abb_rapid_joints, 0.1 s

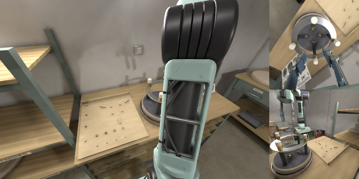R joints 11 16 -28 79 9 74 -6, 484 -288 385, 19 -12 -97, 54 84 1, 60. Torso joints 351. Base. Camera 2 108 681, 75 -25 -61, -31 -95 0
MoveAbsJ [11.2,15.9,-27.8,79.2,9.1,73.7,-6.2], vmax, fine, tool0;
g_MoveTo 60.0;
Set_torso [351.5];
Set_base [0.0,0.0,0.0];

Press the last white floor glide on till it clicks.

MoveAbsJ [9.2,11.5,-27.8,83.1,6.6,74.5,-4.4], vmax, fine, tool0;
Set_base [0.0,0.1,0.0];
